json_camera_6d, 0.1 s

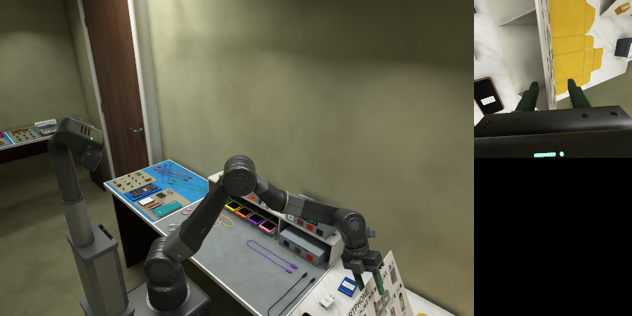R 419 407 915, 34 94 7, 64 -17 -75, 50. Base. Camera 1013, 1 -90 -43
{"arm": {"position": [0.419, 0.407, 0.915], "rotation": [0.694, -0.302, 0.654, 0.636, -0.170, -0.753], "gripper": 0.050}, "base": [0.000, 0.000, 0.000]}

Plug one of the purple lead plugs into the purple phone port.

{"arm": {"position": [0.404, 0.370, 0.914], "rotation": [0.694, -0.301, 0.654, 0.636, -0.169, -0.753], "gripper": 0.050}, "base": [0.000, 0.000, 0.000]}
